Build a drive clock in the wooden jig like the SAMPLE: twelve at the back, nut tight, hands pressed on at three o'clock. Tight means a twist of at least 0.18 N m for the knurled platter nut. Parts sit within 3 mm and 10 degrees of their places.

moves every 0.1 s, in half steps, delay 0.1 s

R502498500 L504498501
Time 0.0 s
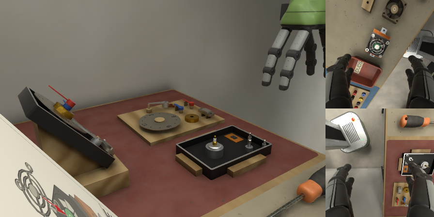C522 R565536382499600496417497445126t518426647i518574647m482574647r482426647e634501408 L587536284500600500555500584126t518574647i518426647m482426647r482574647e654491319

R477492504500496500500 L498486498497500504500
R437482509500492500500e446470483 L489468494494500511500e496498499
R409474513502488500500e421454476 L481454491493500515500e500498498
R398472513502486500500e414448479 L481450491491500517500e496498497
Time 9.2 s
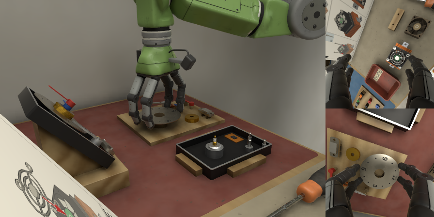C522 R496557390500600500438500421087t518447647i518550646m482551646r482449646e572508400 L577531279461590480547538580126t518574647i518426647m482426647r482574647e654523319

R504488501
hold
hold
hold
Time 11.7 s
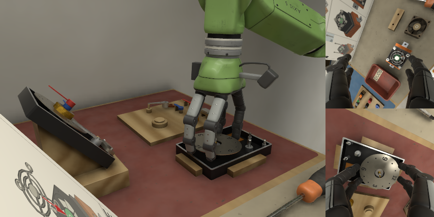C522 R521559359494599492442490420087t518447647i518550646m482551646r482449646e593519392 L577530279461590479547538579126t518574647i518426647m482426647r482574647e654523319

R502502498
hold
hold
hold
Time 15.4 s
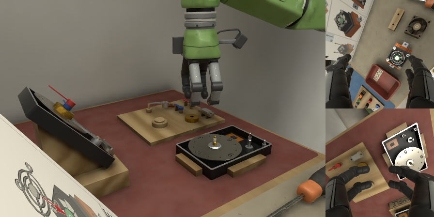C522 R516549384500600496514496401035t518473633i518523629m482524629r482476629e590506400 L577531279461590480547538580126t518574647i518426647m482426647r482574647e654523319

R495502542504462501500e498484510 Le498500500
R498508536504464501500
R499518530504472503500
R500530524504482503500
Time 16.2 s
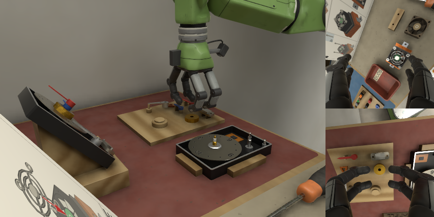C522 R514558396500600500547500412036t518474631i518525631m482526631r482474630e590507403 L577531279461590480547538580126t518574647i518426647m482426647r482574647e654523319

R504504501
hold
hold
hold
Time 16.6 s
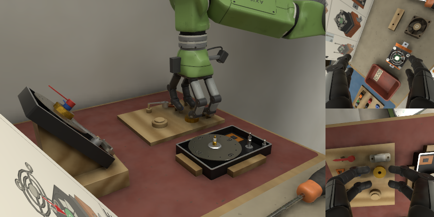C522 R514561396500600500547500412036t518474631i518525631m482526631r482474630e591509403 L577531279461590480547538580126t518574647i518426647m482426647r482574647e654523319

R504508501t500506500i500495500m500495500r500505500
R504516501
R504518501i500495500m500495500r500505500
R502512500t500502500i500495500m500495500r500505500
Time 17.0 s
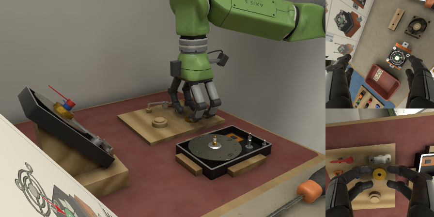C522 R515563396500600500547500412027t518479631i518522631m482522631r482478630e591510403 L577531279461590480547538580126t518574647i518426647m482426647r482574647e654523319

R502508500t500502500i500495500m500495500r500505500
Rt500502500i500495500m500495500r500505500
Rt500503500i500495500m500495500r500505500
R504498501t500504500i500495500m500495500r500505500
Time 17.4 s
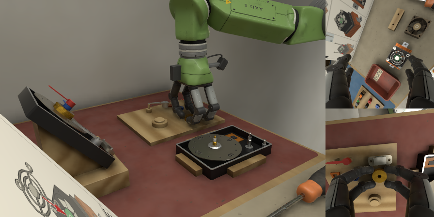C522 R514565396500600500547500412019t518481631i518516631m482517631r482484630e591511403 L577531279461590480547538580126t518574647i518426647m482426647r482574647e654523319

Rt500504500i500495500m500495500r500505500
Rt500504500i500496500m500496500r500504500
Rt500504500m500497500r500499500
Rt500504500
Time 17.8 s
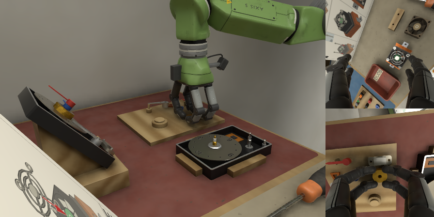C522 R515565396500600500547500412010t518486631i518512631m482512631r482487631e591511403 L577531279461590480547538580126t518574647i518426647m482426647r482574647e654523319

Rt500500499i500497499m500498499r500503499
R502498500t500502498i500493497m500494497r500508497
R502494500t500504497i500490495m500490495r500512495
R502490500t500506497i500489494m500489494r500512494
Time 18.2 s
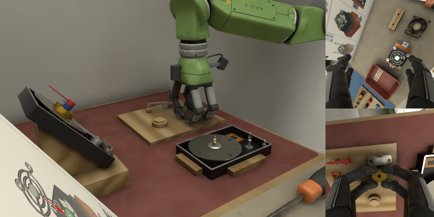C522 R515565396500600500547500412007t518488630i518510631m482510630r482488630e591511403 L577531279461590480547538580126t518574647i518426647m482426647r482574647e654523319

R502482500r500512494
R504476501
R504474501i500490494m500491495r500511495
R504476501i500491495m500492495r500510495
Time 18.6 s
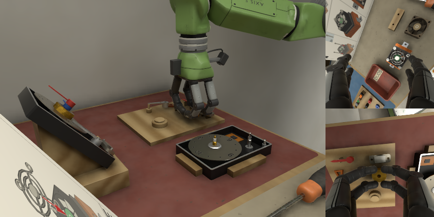C522 R515561396500600500547500412006t519488630i518510631m482509630r482489630e591509403 L577531279461590480547538580126t518574647i518426647m482426647r482574647e654523319

R502484500t500505497i500492495m500493496r500509496
R502490500i500492496m500494496r500508496
Rt500504498i500493496
Rm500495497r500507497
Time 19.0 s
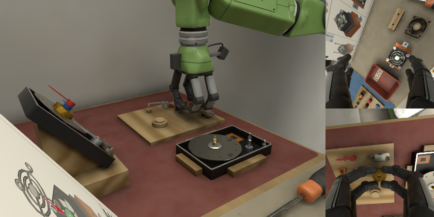C522 R514559396500600500547500412006t519489630i518510631m482509630r482489631e591508403 L577531279461590480547538580126t518574647i518426647m482426647r482574647e654523319

Rt500503498i500494497
Rm500496497r500506497
R504494499t500502499i500495498m500497498
R504476490500490500500r500505498
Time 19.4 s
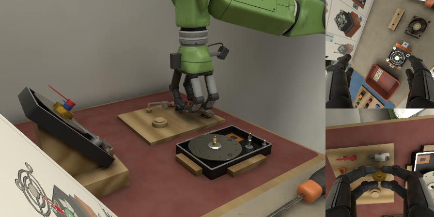C522 R515559396500600500547500412006t519489630i518510631m482509631r482489631e591508403 L577531279461590480547538580126t518574647i518426647m482426647r482574647e654523319

R505460481500480500500i500496498
R506464475500472500500
R508480475500464500500m500498498r500504498
R509492473498460500500t500501499
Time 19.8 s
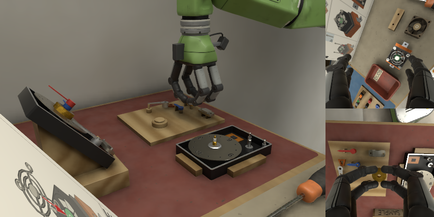C522 R515553392500600501560500420006t519489630i518510631m482509631r482489631e591504402 L577531279461590480547538580126t518574647i518426647m482426647r482574647e654523319

R509496471498460500500i500497498
R507498469500460500500m500498499e500506488
R507498469500460500500e498514487 Le496500497
R508498467500460500500i500496498m500497498
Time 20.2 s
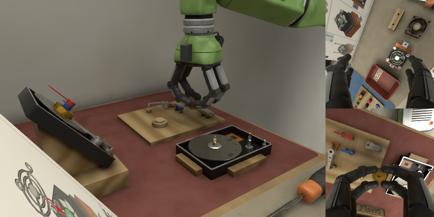C522 R516552386500600500581500441006t519489630i518511631m482509630r482489631e591504400 L577531279461590479547538580126t518574647i518426647m482426647r482574647e654523319

R510496467500462500500t500502499r500505498
R509498469500462502500i500495498
R509498469498460502500
R509498469498460500500
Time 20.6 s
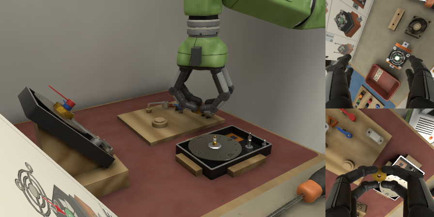C522 R517552379500600500594500466005t519489630i518511631m482509630r482489631e591504398 L577531279461590479547538580126t518574647i518426647m482426647r482574647e654523319

R509498469500460500500e496504487 Le498496500
R507498469500460500500t499501499i500496497r500504498e496504487
R508498467500460500500m500498498e496502487
R507496469500462500500i500497498m500498499e498496487
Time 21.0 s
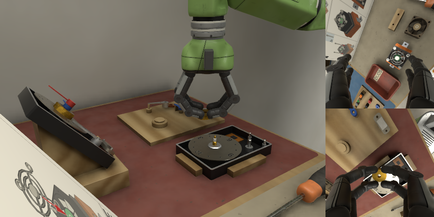C522 R519552373500600500600500495005t519489630i518510631m482509630r482489631e591505395 L577531279461590480547538579126t518574647i518426647m482426647r482574647e654523319

R509498469500462502500i500496498
R509496469498460502500m500497498r500505498
R509498469498460500500
R507498473500460500500
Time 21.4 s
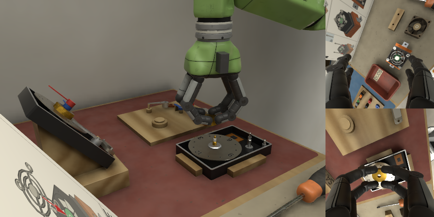C522 R520552366500600500597500523005t519489630i518510631m482509630r482490631e592504393 L577531279461590480547538580126t518574647i518426647m482426647r482574647e654523319

R509500473500462500500
R508502475500466500500
R506506477500474502500
R505508485500484502500
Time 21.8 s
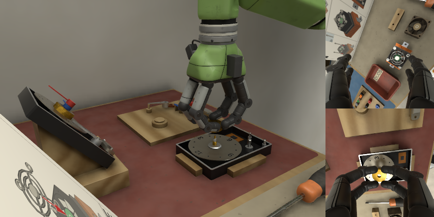C522 R521553360500600500588500547006t519489630i518510631m482509630r482490631e591502391 L577531279461590480547538580126t518574647i518426647m482426647r482574647e654523319

R505506495
R504502501
R504502501
R502500500r500504498
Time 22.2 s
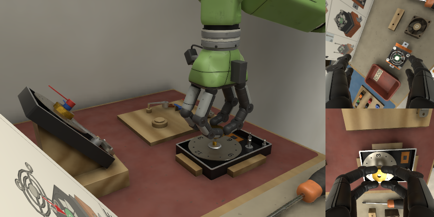C522 R521555359500600500586500551006t519489630i518510631m482509630r482490631e592503390 L577531279461590480547538580126t518574647i518426647m482426647r482574647e654523319

hold
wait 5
R504500503
R503502505
R504506503
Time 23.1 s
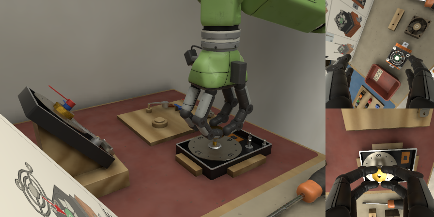C522 R521555359500600500586500551006t519489630i518510631m482509630r482490631e592504390 L577531279461590480547538580126t518574647i518426647m482426647r482574647e654523319

R502510500
R502512500
R502510500500500500500
R504508501
